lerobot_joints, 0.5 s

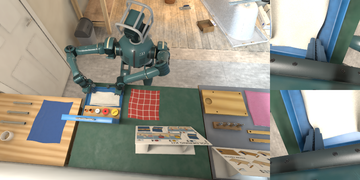R joints 100 77 -96 112 -73 85 -58, 394 -315 866, -1 26 -96, 100 5 0, 2. L joints 121 -1 -116 95 -56 49 -6, 384 -119 866, 2 -27 -96, -100 -6 -1, 2. Torso joints 259. Base. Camera 848 110 1899, -44 -7 -89, -13 99 -1
{"right_j1.pos": 100.5, "right_j2.pos": 76.5, "right_j3.pos": -95.8, "right_j4.pos": 111.7, "right_j5.pos": -73.1, "right_j6.pos": 84.9, "right_j7.pos": -58.2, "right_grip.pos": 2, "left_j1.pos": 121.1, "left_j2.pos": -0.8, "left_j3.pos": -116.2, "left_j4.pos": 95.2, "left_j5.pos": -56.3, "left_j6.pos": 48.9, "left_j7.pos": -6.5, "left_grip.pos": 2, "t1.pos": 258.6, "forward.pos": 0.0, "left.pos": 0.0, "turn_left.pos": 0.0}

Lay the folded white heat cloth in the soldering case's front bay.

{"right_j1.pos": 100.5, "right_j2.pos": 77.0, "right_j3.pos": -95.7, "right_j4.pos": 112.3, "right_j5.pos": -73.1, "right_j6.pos": 85.1, "right_j7.pos": -58.0, "right_grip.pos": 16, "left_j1.pos": 121.5, "left_j2.pos": -0.8, "left_j3.pos": -116.2, "left_j4.pos": 95.9, "left_j5.pos": -56.4, "left_j6.pos": 48.7, "left_j7.pos": -5.9, "left_grip.pos": 14, "t1.pos": 258.6, "forward.pos": 0.0, "left.pos": 0.0, "turn_left.pos": 0.0}
